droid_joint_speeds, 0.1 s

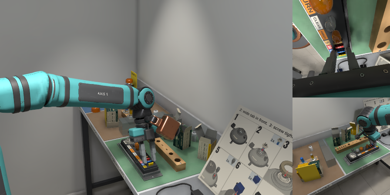R joints -28 -7 115 -21 79 112, 527 155 51, 7 -37 -93, 98 20 0, 26. Camera 287 -698 636, 24 90 -36, 97 -25 2

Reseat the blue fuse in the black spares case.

[-0.01, 0.01, 0.00, 0.00, 0.01, 0.00, 0.87]
